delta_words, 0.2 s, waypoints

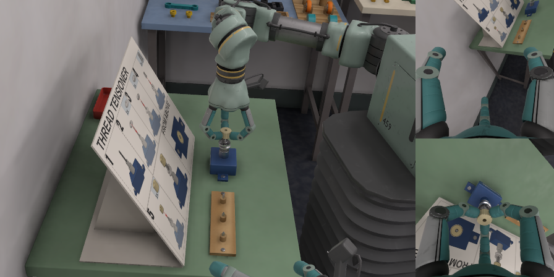R 75 658 971, 1 100 0, 4 0 -100, 19, tips 0 -18 131, 15 8 132, -15 9 131. L 94 535 423, -58 44 68, 75 -4 66, 142, tips 0 82 147, 71 -41 147, -71 -41 147. Base. Camera 742, 3 56 82, 100 -5 0

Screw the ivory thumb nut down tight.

R up 1 cw 29 close 15t500502499i496498498m503498498 L tipaway 0 B500500500
